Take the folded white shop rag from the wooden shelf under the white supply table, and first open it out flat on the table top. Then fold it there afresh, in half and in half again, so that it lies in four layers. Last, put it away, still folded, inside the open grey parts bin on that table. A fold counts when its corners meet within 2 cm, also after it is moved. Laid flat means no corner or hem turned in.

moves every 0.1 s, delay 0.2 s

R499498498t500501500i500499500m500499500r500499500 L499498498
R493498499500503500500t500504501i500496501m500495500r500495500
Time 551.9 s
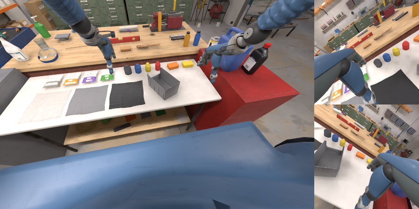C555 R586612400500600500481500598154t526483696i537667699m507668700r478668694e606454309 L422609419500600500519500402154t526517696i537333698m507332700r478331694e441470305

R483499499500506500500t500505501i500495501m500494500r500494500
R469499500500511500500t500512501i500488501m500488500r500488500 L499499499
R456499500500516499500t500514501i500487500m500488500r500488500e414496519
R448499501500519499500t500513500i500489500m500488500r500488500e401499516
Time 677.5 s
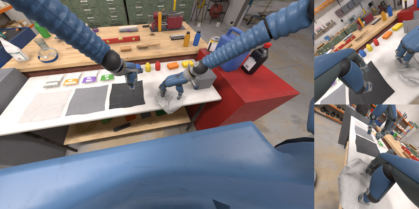C555 R530663388500600501404500527100t526511698i537637700m507638699r478634694e621513343 L461631387500600501502501400045t527461698i537389700m507389700r478388693e413475307

R485501479500475501500e493521508
R485501480500476500500e491521509
R487501482500479500500e491519508
R490501485500484500500t500501500i500501500e492516507
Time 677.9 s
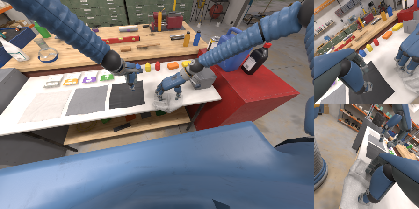C555 R525663382499600501400499499102t526509698i537637700m507638699r478634694e620518345 L461631387500600502502502400045t527461698i537389700m507389700r478388693e413475307

R494501490e494512505
R497501494499495500500e495510504
hold
hold
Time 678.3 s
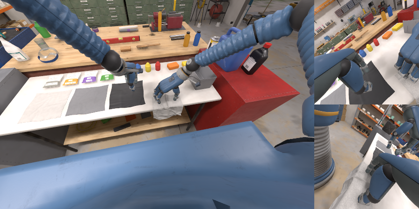C555 R522663379499600501402500482102t526509698i537638700m507637699r478634694e618521347 L461631387500600501502501400045t527461698i537389700m507389700r478388693e413475307

R500500498500500500500
hold
hold
hold
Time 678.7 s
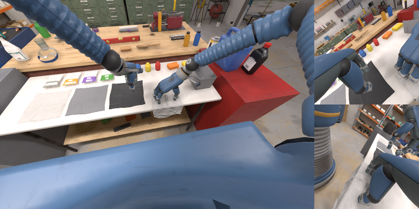C555 R522663378499600500402500481103t526509698i537638700m507637699r478634694e618521347 L461631387500600501502501400045t527461698i537389700m507389700r478388693e414475307

hold
hold
hold
hold
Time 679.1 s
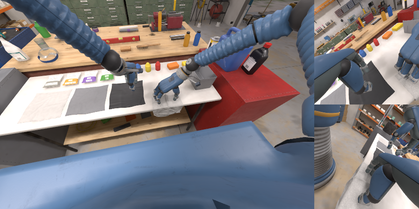C555 R522663378499600501402500481102t526509698i537638700m507637699r478634694e618521347 L461631387500600501502501400045t527461698i537389700m507389700r478388693e414475307

hold
hold
hold
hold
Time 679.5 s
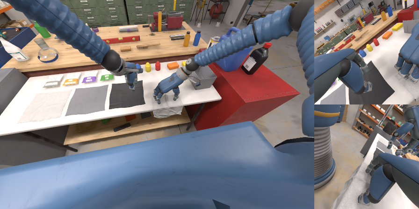C555 R522663378499600501402500481102t526509698i537638700m507637699r478634694e618521347 L461631387500600501502501400045t527461698i537389700m507389700r478388693e414475307

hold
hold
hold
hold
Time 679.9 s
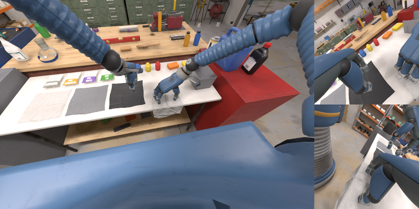C555 R522663378499600501402500481102t526509698i537638700m507637699r478634694e618521347 L461631387500600501502501400045t527461698i537389700m507389700r478388693e414475307

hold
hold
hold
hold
